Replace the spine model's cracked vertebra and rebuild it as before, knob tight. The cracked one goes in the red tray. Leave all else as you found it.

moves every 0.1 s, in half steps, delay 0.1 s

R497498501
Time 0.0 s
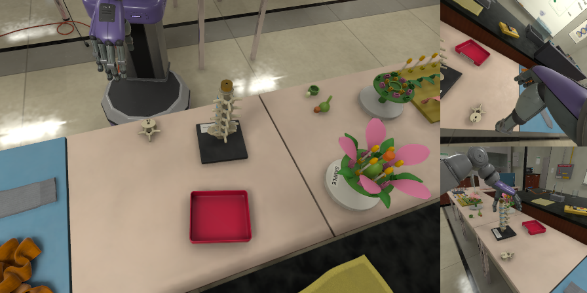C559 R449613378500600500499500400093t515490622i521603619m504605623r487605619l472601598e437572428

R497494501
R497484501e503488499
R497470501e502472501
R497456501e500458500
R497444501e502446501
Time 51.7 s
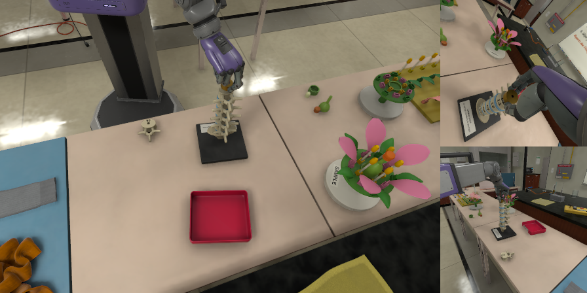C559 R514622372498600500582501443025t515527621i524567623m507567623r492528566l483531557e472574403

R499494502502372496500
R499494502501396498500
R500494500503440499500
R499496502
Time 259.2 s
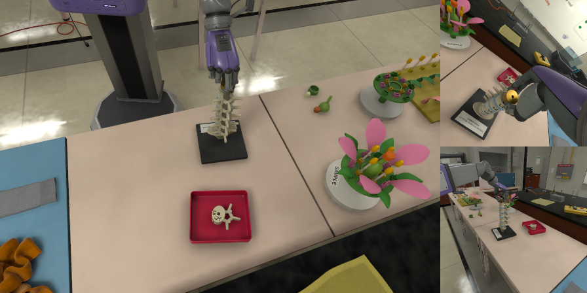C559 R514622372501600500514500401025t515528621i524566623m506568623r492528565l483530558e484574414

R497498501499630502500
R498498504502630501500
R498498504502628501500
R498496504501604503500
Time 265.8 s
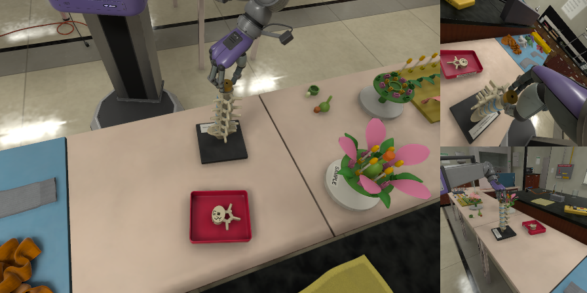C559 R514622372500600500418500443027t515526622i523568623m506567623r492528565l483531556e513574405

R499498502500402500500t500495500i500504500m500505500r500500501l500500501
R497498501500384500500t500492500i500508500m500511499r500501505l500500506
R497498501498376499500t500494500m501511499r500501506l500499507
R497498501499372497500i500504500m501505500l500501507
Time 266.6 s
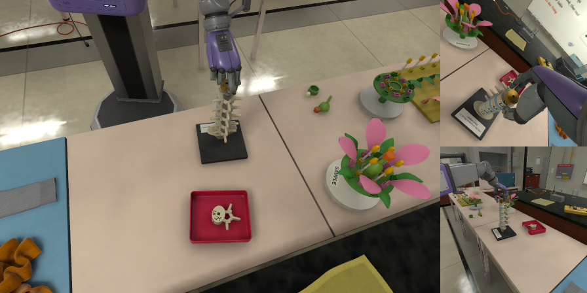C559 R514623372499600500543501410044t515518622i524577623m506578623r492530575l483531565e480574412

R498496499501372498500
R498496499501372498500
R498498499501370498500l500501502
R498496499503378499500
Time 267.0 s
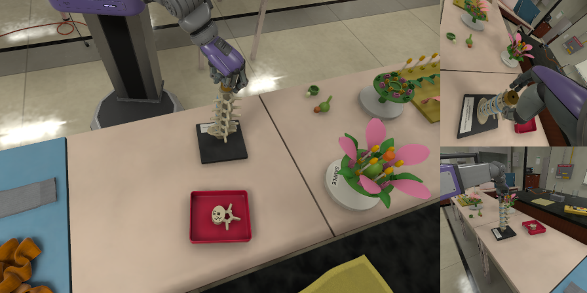C559 R514622372499600499595501469044t515518622i524577623m506577623r492531578l482532570e470574397

R498496499503416497500
hold
hold
hold
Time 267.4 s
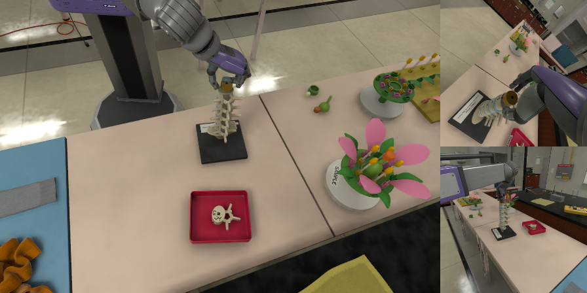C559 R514622372501600499596500527044t515518622i524577623m506577623r492531578l482532571e472574382

R499498502502500501500
hold
Rt500503500i500497500m500496500
R497498501t500507500i500493500m500493500
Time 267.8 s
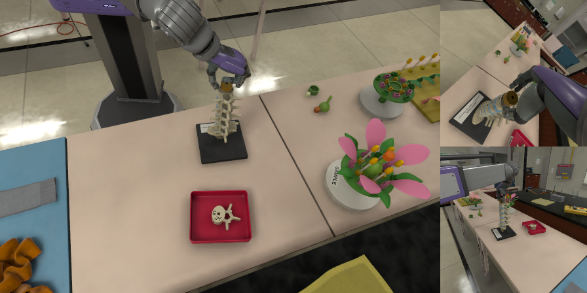C559 R514622372500600500596500527044t515518622i524577623m506577623r492531578l482532571e473574381

Rt500510500i500490500m500490500
Rt500511500i500489500m500489500
Rt500502500i500499500m500499500
Rt501510497i499497499m500497498r500499497l501500498
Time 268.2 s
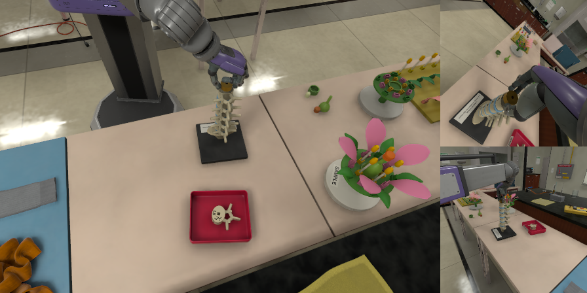C559 R514622372500600500596500527027t515526622i524567623m506568623r492531578l482532571e473574381

Rt502521492i499492498m499492496r500499496l502499496
Rt503528488i498487496m499487494r500499496
R499500502500508500500t503526489r500499496l502499496
R499504502500524500500t503528488i498486496m500485495r500499496l502499496
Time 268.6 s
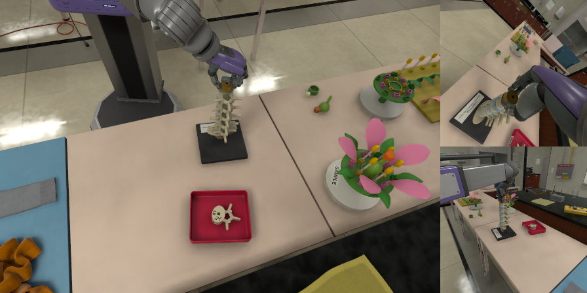C559 R514622372500600500596500527024t515528621i523566623m506567622r492531575l483531567e472574381

R499504502500552500500r500499496
R499504502500584500500r500499496l501499496
R499504502500608500500r500499496l501500496
R499504502498620499500
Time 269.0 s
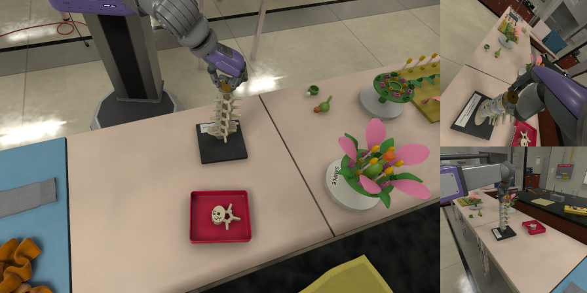C559 R514623372500600500600500497023t515528621i523565622m507566622r492529571l484530563e470575388

R497504501498622499500r500499496l500500498
R497504501498622499500
R497504501500622500500m499484494r500500496l500501498
R497506501499622502500
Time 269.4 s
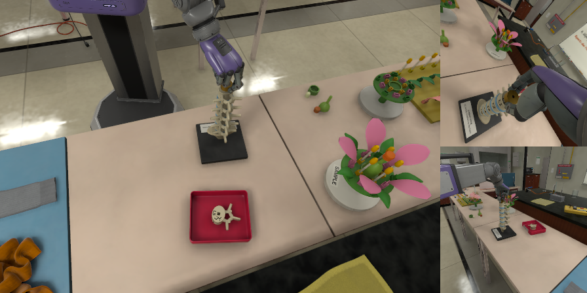C559 R514623372500600501570500428023t514528621i523565622m507567623r492528568l483530559e474575407

R497504501499624502500
R497504501499624502500t505527489r500500497
R497504501500624500500
R495506502499622502500
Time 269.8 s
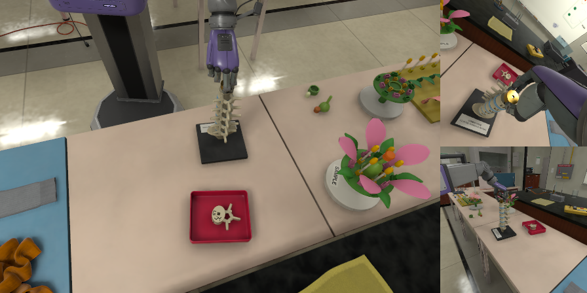C559 R514623372500600500498500400023t514529621i524565623m507567623r492529565l483531557e491575415

R495506502499624502500
R497506503501624503500
R497504503502600501500
R497504503502558501500
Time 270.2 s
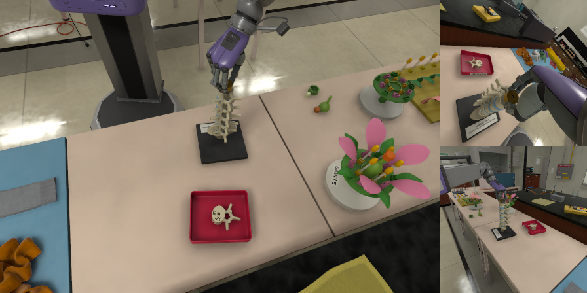C559 R514623372501600499428500431023t515528621i524565623m507567623r492528564l483531557e510574408

hold
hold
hold
R497502503500496500500t503515495i499493498m499492497r500500499
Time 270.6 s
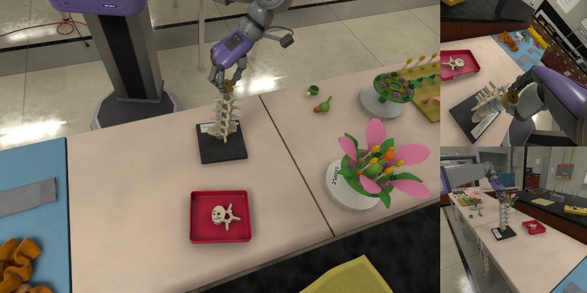C559 R514623372500600499413500451023t514528621i524565623m507567623r492528564l483531557e515574403

R497498503500490500500t499500500i500499500m500501500r500499500
R498498504500484500500t500499500i500501500r499500500
R498498504500474500500r500500499
R498498504500454500500t500500499i500501500m500501500r500500499
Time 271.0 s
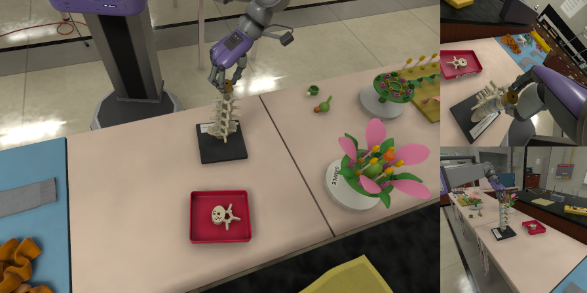C559 R514623372500600499417500445027t515526622i524567623m507569623r492528565l483531557e514574404

R497498503500430500500t499499500i500501500m500501500
R497498503500404500500t499495500i500504500m500505500r500500501l500500501
R497498501500384500500t499491500i499510500m500509500r500500503l500500502
R497498501500374500500t500493500i499510500m499508500r499502507l499500509
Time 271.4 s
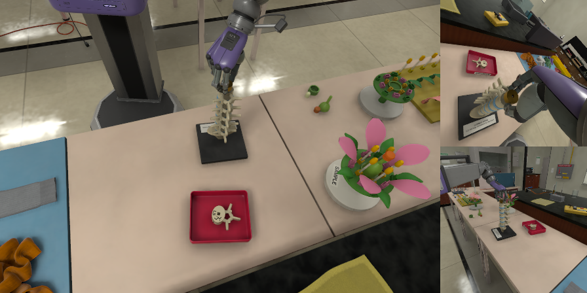C559 R514623372500600500452500412032t514524621i524570623m507572623r493528565l483531557e506574411

R497498501498370499500i500505500m499504500r499501507l500500506
R497496501499370497500m499500500l499501509
R497496501499372497500t501500501r500501503l500501506
R497496501499372497500i500499500r500501503l500501506
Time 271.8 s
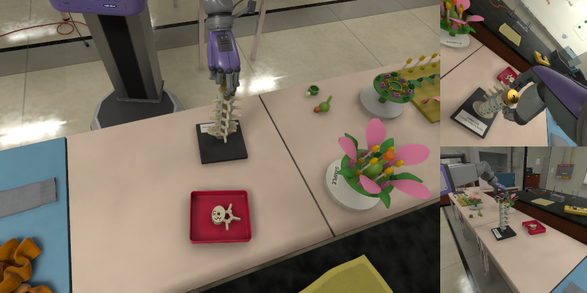C559 R514623372499600501533501406045t514518621i524578623m506577623r492529573l482531565e485575414

R498496499499372497500r500501503
R498496499501372498500r499501503
R497496497501372498500l500501502
R498496499502370496500
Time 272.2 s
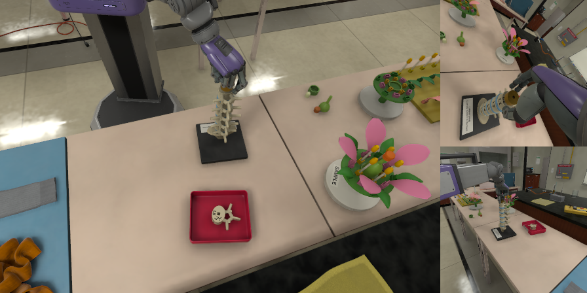C559 R514623372498600499591501459044t515518622i524577623m506577623r491531578l482532570e472574402

R498494499502376496500
R498494499503416497500
R498496499503460499500
hold
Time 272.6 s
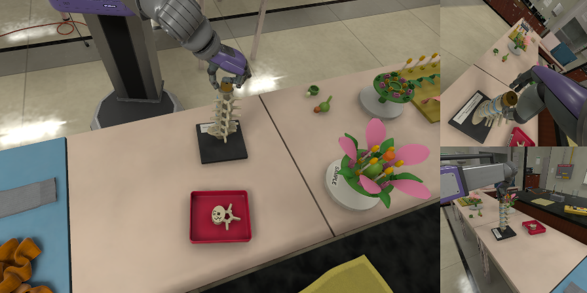C559 R515622372500600499597500525044t515518622i524577623m506577623r491531578l481532571e472574383

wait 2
Rt500504500i500497500m500497500
Rt500507500i500493500m500493500
Rt500510500i500490500m500490500
Rt500511500i500489500m500489500
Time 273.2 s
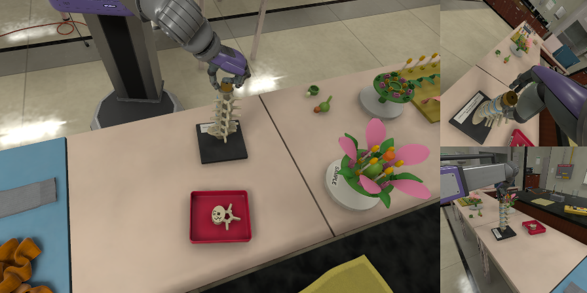C559 R514622372500600500596500527038t515521622i524574623m506574623r491531578l481532571e473574381

Rt500504499i500499500m500499500l501500500
Rt501513495i499497499m500497498r500499496l501500498
Rt503525489i498490497m500491495l502499496
Rt504532486i498485496m499486494r501499496
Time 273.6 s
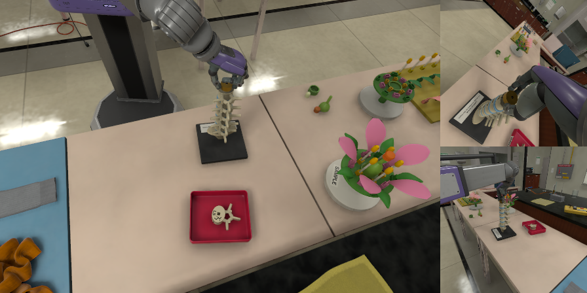C559 R514622372500600500596500527027t515526622i524568623m506568623r491531578l482532570e473574381

R499500502500508500500r501499496l502500496
R498504504500522500500t504532486i498483496m499485495r500499496l502500496
R499508502500552500500r500499496
R499508502500586500500i498484495r500499496l501499496
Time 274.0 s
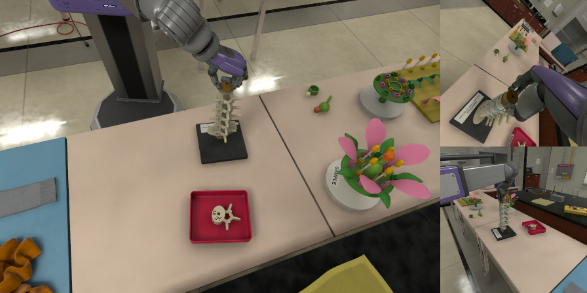C559 R514623372500600500598500518023t513528621i524566623m505566622r492530573l483531564e471575384

R499506502498614499500m500486494r500499496l500499496
R499506502498624499500t509532486r500499496
R498506499498626499500i497486496r500499496l500500497
R498506499498626499500t512532485m500484493r500499496
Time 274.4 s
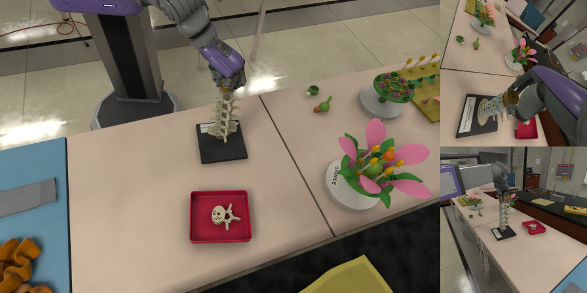C559 R514623372500600500591500459022t509528621i524564622m505566622r492529569l483530560e471575399

R498506499498626499500
R498506499500628500500
R498506499500628500500t513531486i498484495r500501498l501501499
R498506499499628502500
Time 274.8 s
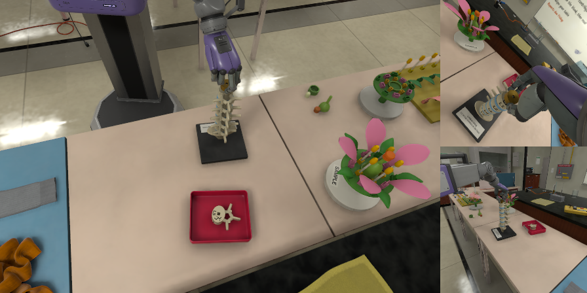C559 R514623372501600501534500406022t510529621i524566623m506567622r492528566l483530558e482575413

R497506501499604502500
R497506501499560502500r500501498
hold
Rt513532485i496484495
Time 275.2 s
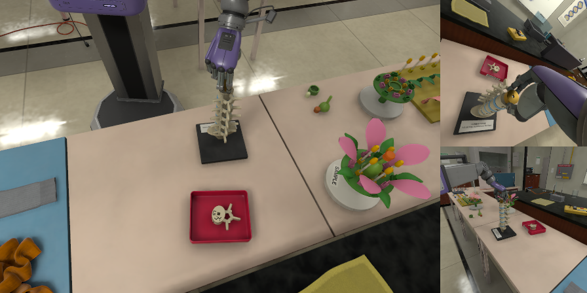C559 R514623372501600500470500405022t511529621i525565622m507567622r492529565l483531556e498575414

hold
R497506501500508500500
R497506501500542500500t514532485
R497506501502576501500
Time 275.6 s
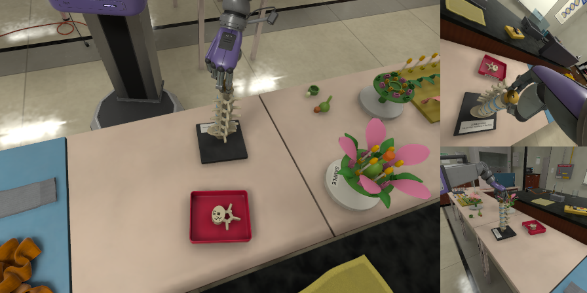C559 R514623372501600499468500405022t512529621i524566622m507567622r493529564l483531556e499575414

R497506501502568501500
hold
R497506501500510500500
hold
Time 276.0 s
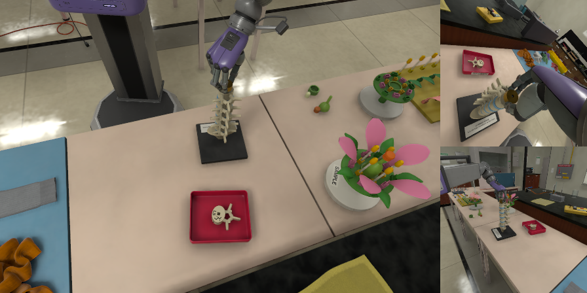C559 R514623372500600499437500422023t515529621i524566623m506566622r493529564l483531556e507575410

hold
hold
R498506499502542501500
R498506499502576501500
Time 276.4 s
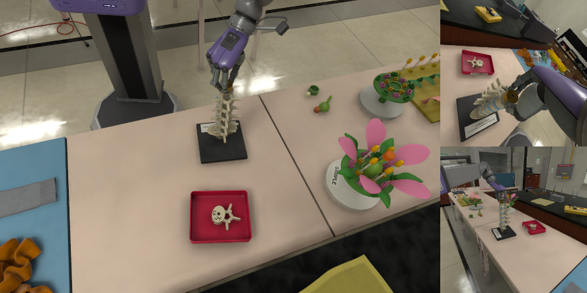C559 R514623372501600499437500423023t515529621i524566623m506566622r493529564l483531556e508575410

R501506498502572501500
Rt512532486i497482495
hold
R497506501500504500500
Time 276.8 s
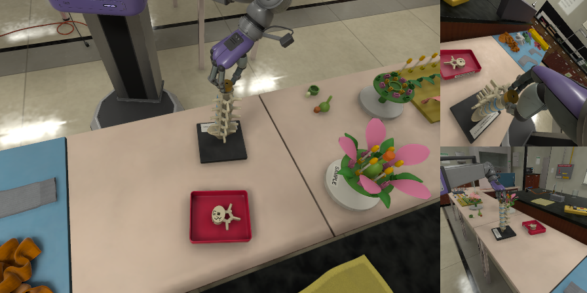C559 R514623372500600500413500450023t513529621i524566622m506566622r493529564l483531556e515574403

hold
Rt514532485
hold
R498504499500498500500t508517494i498491498m499492497
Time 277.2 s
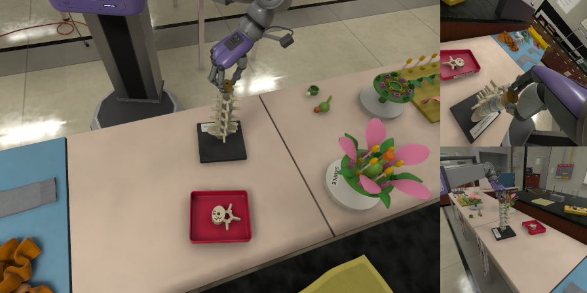C559 R514623372500600499413500451023t513529621i524566623m506566622r493529564l483531556e516575403

R498500499500494500500t499500500i500499500m500501500r500500501
R498498499500488500500i500501500r500500501
R497498501500482500500t500499500r500500499
R497498501500466500500i500501500m500501500r500500499
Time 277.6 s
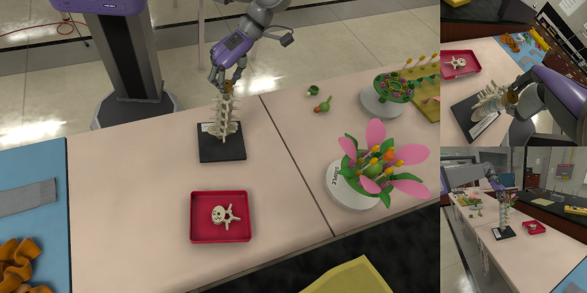C559 R514623372500600499415500447026t512527622i525567623m506568622r493529565l484531556e515574404

R499498502500442500500t501499500i500501500
R497498501500416500500t500496500i500505500m500505500r500500501l500500501
R497498501500394500500t501490500i499510500m500511500r499500503l499500502
R497498501500378500500t501492500m500511500r499499506l499500509
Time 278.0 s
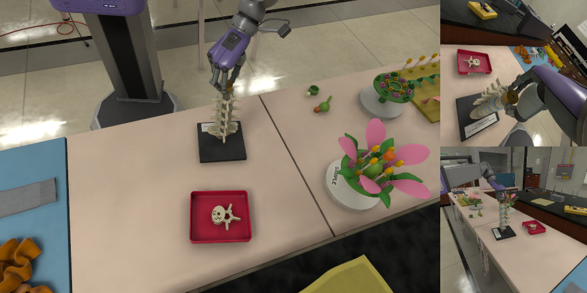C559 R514623372500600500438500422030t513525622i525570623m506570622r493529565l483531557e508574410

R497498503498372499500t501495500i499504500m500505500r499501509l499501510
R497498503498372499500t501499500m500499500l500500506
R497496501499372497500r500502505
R497496501499374497500l500501502
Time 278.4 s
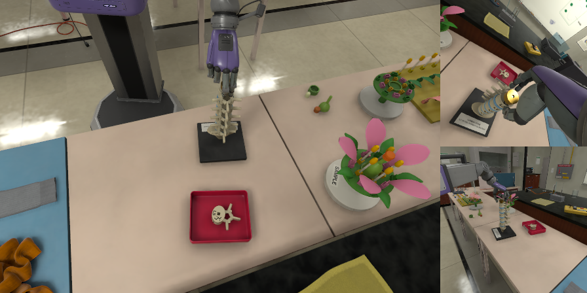C559 R514623372499600500513500401045t514518622i524577623m506579622r492529574l482532565e487575415

R496496498501372498500m500499501r500501503l500501505
R496496498501372498500
R496496498502372496500
R498496499502372496500
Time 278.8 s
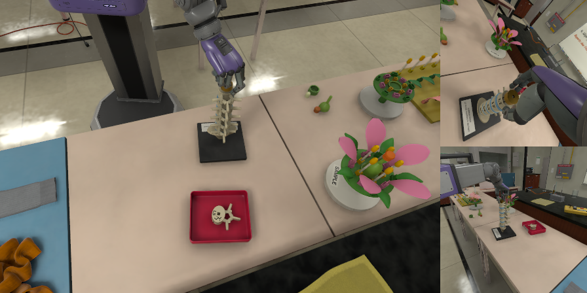C559 R514623372498600500582501443044t515518622i524577623m506577623r492531578l482532569e473575403

R498496499503372499500
R500496500503396499500
R497496501503438499500
R497498503
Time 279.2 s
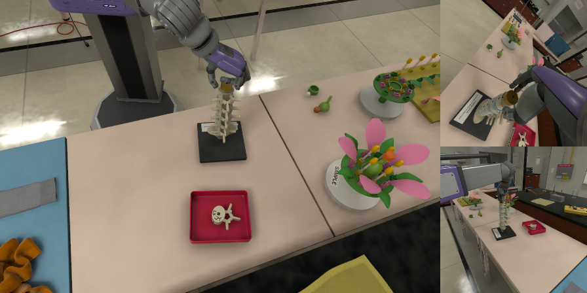C559 R514622372499600499598501518044t515518622i524577623m506576623r492531578l482532570e472574384

hold
hold
Ri500498500m500497500
Rt500504501i500495500m500494500
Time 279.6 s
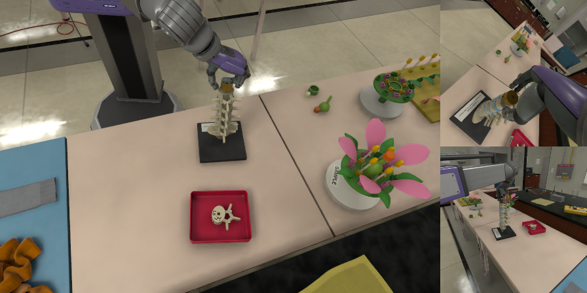C559 R514623372500600499596500527044t515518622i524577623m506576623r492531578l482532570e473574381

Rt500508501i500492500m500491500
Rt500511500i500490500m500490500
Rt500512500i500491500m500494500
Rt500505500
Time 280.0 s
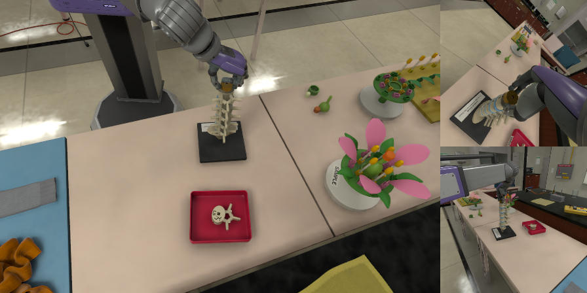C559 R514623372500600500596500527027t515525622i524568623m506567624r492531578l482532570e473574381

Rt501505498m500495498
Rt502517493i499492497m500488495r500499497l501500498
R499500502501502498500t503525490i498488497m499485494r500499496l501499496
R497504501501516498500r500499496
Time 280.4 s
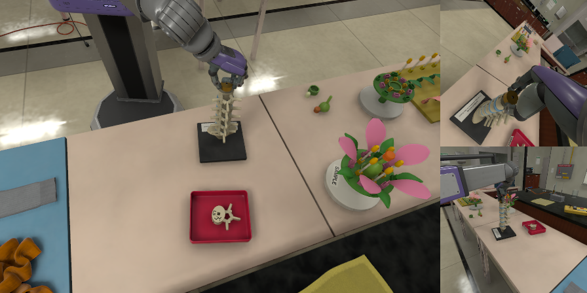C559 R514623372500600500596500527024t515527622i524565623m507566623r492531577l482532569e473574381

R498506499500536500500t502525491i498489497m499486495r500499496l501499496
R498508499499570502500t503526490i498488497m500485494r500499496l501499496
R498506499500592500500t505529488i498487496m500483493r500499496
R499506497498574499500t508532486i498486496m499480492r500499496l501500496
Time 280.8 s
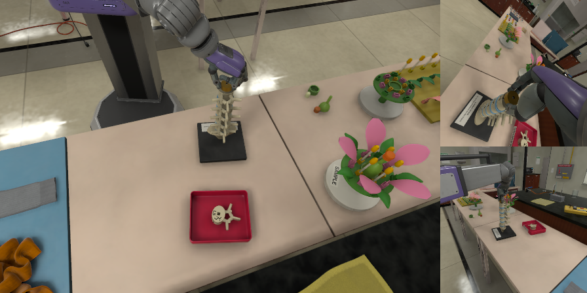C559 R514623373500600500600500498022t510528621i524563622m507567623r492529573l483531563e471575386

Rt513533485m497478491r500499496l501500496
Rt517534485m497477490r500499496
Rt518534485r500499496l500500497
Rt519534484r500500496
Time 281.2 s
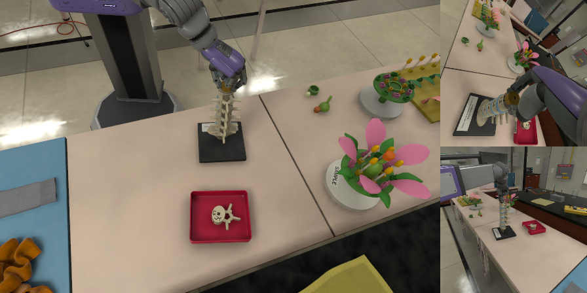C559 R515623373500600500597500475021t506528621i525561622m508568624r492528568l484531559e470575395

R496506498500518500500
R496506498500546500500t519532486m494477490r500500497
R496506498500554500500
R496504498500538500500t520530486i496489496m495478490r500501498
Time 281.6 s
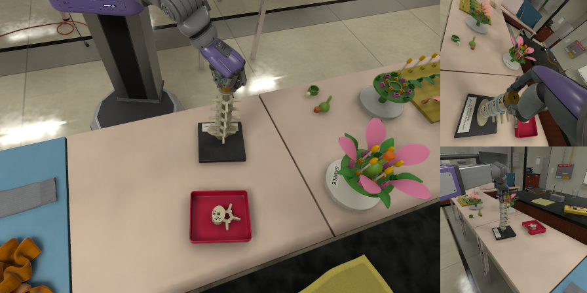C559 R515623372500600500591499459021t509528621i525562622m507568624r492528565l483531557e470575397

Rt517530486m500480491
Ri496486496m502482493
Rt516532485i496484495m502481492r499500498
R499504502500508500500t516533484i495482495m500479491
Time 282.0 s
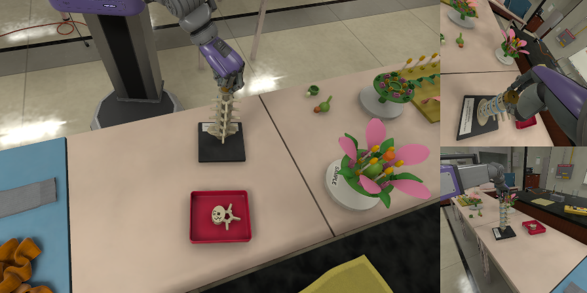C559 R514623372501600500587499450022t512529621i525564623m505566624r492529565l483531557e471575401

R499506502502542501500i495482494m500478490
R498506504502574501500t516532484m500479490
R499504502500568500500t515531485
R498504504t516531486i496483495m499480491
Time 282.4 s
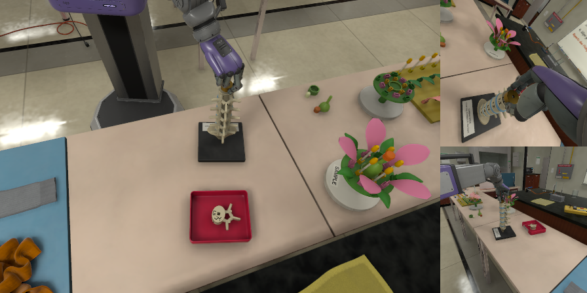C559 R514623372500600500570500428022t513529621i525564623m506567624r492528564l483531557e473575405

R497504503499512502500t517531485m499479490
hold
Ri495482494
hold
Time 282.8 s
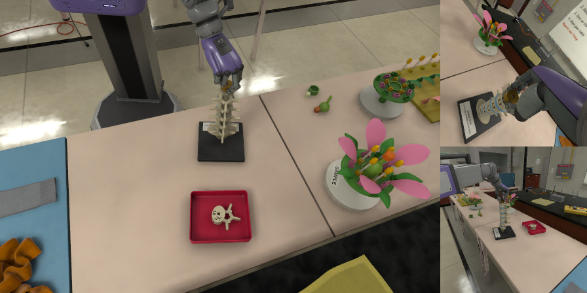C559 R514623372500600499563500423022t513529621i526564623m507567624r492528564l483531557e475575408

R499506502500524500500
R499506502502564501500
R499504502500576500500t517532484i495481494m498478490
R499504502500554500500
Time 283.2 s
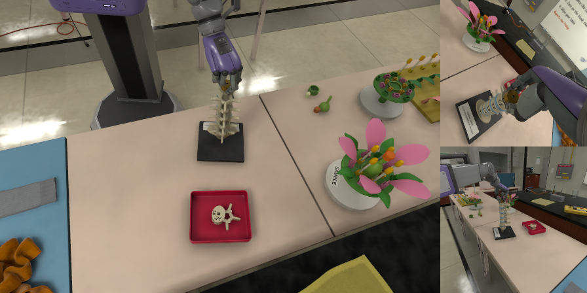C559 R514623372500600500545500411022t513529621i526564623m506566623r492528564l483531557e478575410

Rt517533483
Ri495480493m503482491
hold
R497504501500510500500t516532484m503483492
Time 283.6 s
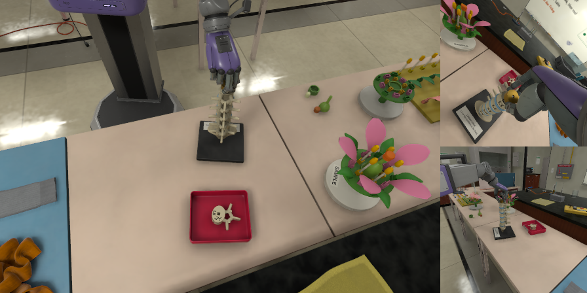C559 R514623372500600500531500405020t514529621i526564623m504564623r492528564l483531557e482575413

R499506502500544500500
R499506502500574500500
R499504502499566502500t515531485i493478493m500481491
R499504502499536502500
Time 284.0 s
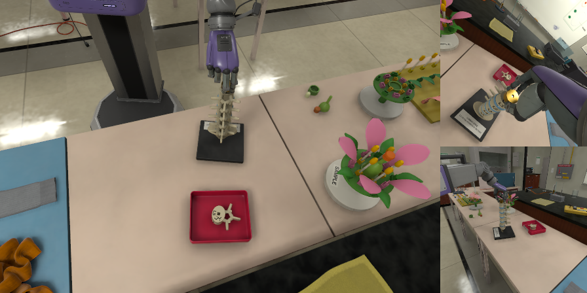C559 R514623372501600499504499400021t514529621i527564623m505565623r492528564l483531557e488575415

hold
hold
R496504500502504501500t516530486i495479493
hold
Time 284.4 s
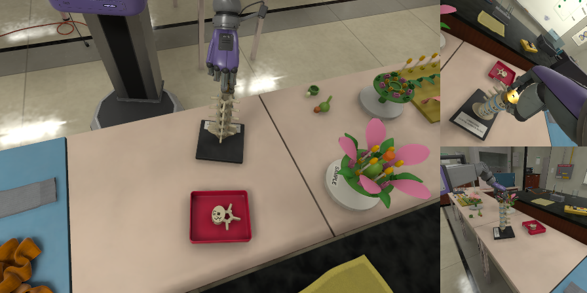C559 R515623372500600499496499400021t514529621i526565623m505566623r492528564l483531557e491575415

Rt515529487m500481492
R497504501500524500500
R497506501500558500500
R499504502502570501500
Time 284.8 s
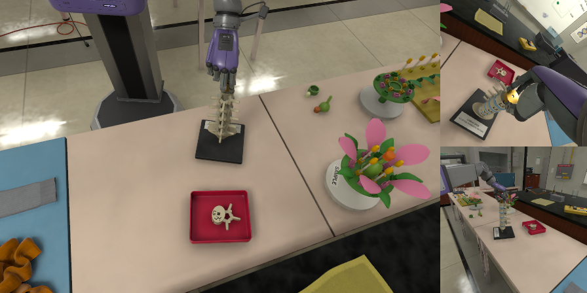C559 R515623372501600499489499401021t513529621i527564623m505565623r492528564l483531557e492575415

R497504501502550501500
Rt517528488i494481494
Ri494483494m500481491
Rt518528488
